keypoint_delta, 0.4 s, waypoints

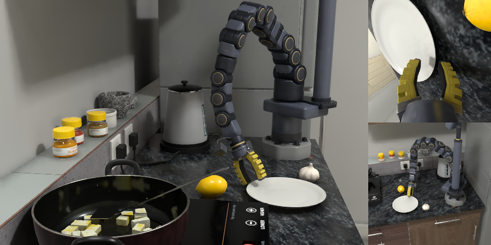R 183 424 1144, 41 85 -33, -66 52 53, 33. Camera 1360, 0 23 97, 100 0 0

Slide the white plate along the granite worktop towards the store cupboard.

R509505494497503502503498497
